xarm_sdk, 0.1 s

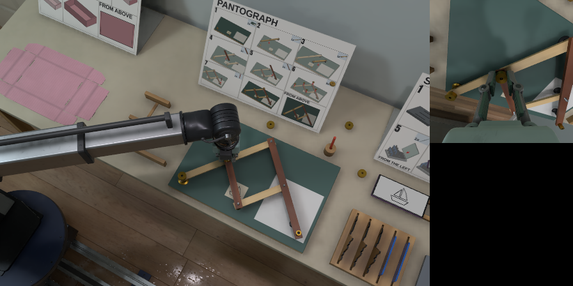R 757 525 67, 0 0 -100, 90 44 0, 22. Base. Camera 997 123 1239, -23 33 -92, 88 47 -5
arm.set_servo_cartesian([757.0, 524.5, 67.1, -179.9, 0.1, 115.9])
arm.set_gripper_position(195)
base.move(0.0, 0.0, 0.0)

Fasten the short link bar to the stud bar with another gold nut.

arm.set_servo_cartesian([756.9, 524.4, 67.2, -179.9, 0.1, 97.9])
arm.set_gripper_position(2)
